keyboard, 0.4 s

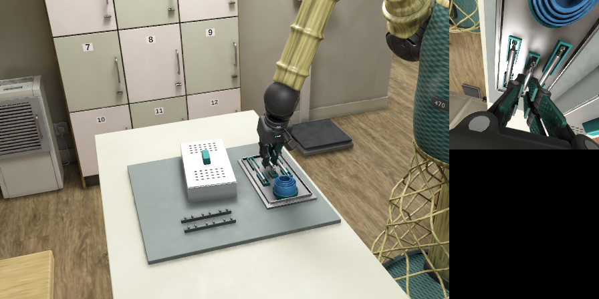R 93 698 1219, -11 92 39, -96 0 -27, 11. Base. Camera 763, -2 48 88, 100 4 0

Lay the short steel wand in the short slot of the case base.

> d1 f7 x2
